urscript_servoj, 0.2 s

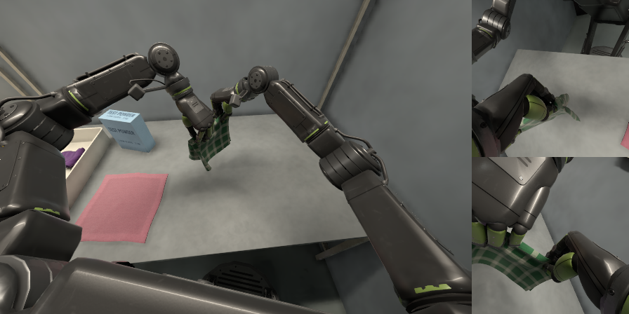R joints 76 -2 -56 60 74 -62 -18, 575 164 1071, 8 23 -97, 35 91 24, 1, tips 15 31 123, 21 47 125, 3 47 126, -12 47 122, -27 49 109. L joints 92 49 -79 94 116 -91 -64, 445 199 1071, 7 16 -98, 36 92 18, 0, tips 14 -36 125, 21 -50 126, 2 -50 126, -13 -48 123, -27 -49 109. Torso joints 448. Base. Head 10 49. Camera 102 13 1414, 65 12 -75, 18 -98 0
servoj([1.3324, -0.0427, -0.9840, 1.0447, 1.2935, -1.0764, -0.3112]) # right
rq_move(253) # right
set_thumb([0.015, 0.031, 0.123]) # right
set_index([0.021, 0.047, 0.125]) # right
set_middle([0.003, 0.047, 0.126]) # right
set_ring([-0.012, 0.047, 0.122]) # right
set_little([-0.027, 0.049, 0.109]) # right
servoj([1.6069, 0.8574, -1.3741, 1.6355, 2.0303, -1.5840, -1.1137]) # left
rq_move(255) # left
set_thumb([0.014, -0.036, 0.125]) # left
set_index([0.021, -0.050, 0.126]) # left
set_middle([0.002, -0.050, 0.126]) # left
set_ring([-0.013, -0.048, 0.123]) # left
set_little([-0.027, -0.049, 0.109]) # left
set_torso([0.448])
set_base([0.000, 0.000, 0.0000])
set_head([0.1805, 0.8504])

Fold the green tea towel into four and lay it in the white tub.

servoj([1.3324, -0.0406, -0.9838, 1.0448, 1.2940, -1.0783, -0.3160]) # right
rq_move(255) # right
set_thumb([0.021, 0.073, 0.101]) # right
set_index([0.017, 0.024, 0.111]) # right
set_middle([0.006, 0.035, 0.118]) # right
set_ring([-0.012, 0.048, 0.122]) # right
servoj([1.6060, 0.8596, -1.3745, 1.6408, 2.0296, -1.5811, -1.1080]) # left
set_thumb([0.022, -0.082, 0.098]) # left
set_index([0.018, -0.023, 0.111]) # left
set_middle([0.006, -0.036, 0.118]) # left
set_ring([-0.013, -0.048, 0.122]) # left
set_base([0.001, 0.030, 0.0330])
set_head([0.1778, 0.8504])
